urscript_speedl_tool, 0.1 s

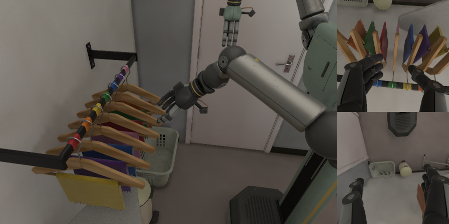R 288 339 1036, 0 100 0, -16 0 -99, 126, tips 0 -75 145, 23 74 147, 0 74 147, -23 74 147. L -16 464 613, -68 71 17, -20 4 -98, 55, tips 0 43 145, 23 -29 147, 0 -29 147, -23 -29 147. Base. Camera 1729, 0 60 80, 100 0 0

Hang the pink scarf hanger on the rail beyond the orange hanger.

speedl(in_tool([0.000, 0.000, 0.000, 0.00, 0.00, 0.00]), a=5) # right
rq_move(0) # right
set_thumb([0.000, 0.000, 0.000]) # right
set_index([0.000, 0.000, 0.000]) # right
set_middle([0.000, 0.000, 0.000]) # right
set_ring([0.000, 0.000, 0.000]) # right
speedl(in_tool([-0.056, 0.003, 0.064, 0.00, 0.00, 0.00]), a=5) # left
rq_move(171) # left
set_thumb([0.000, -0.033, 0.000]) # left
set_index([0.000, 0.000, 0.000]) # left
set_middle([0.000, 0.000, 0.000]) # left
set_ring([0.000, 0.000, 0.000]) # left
set_base([0.000, 0.000, 0.00])
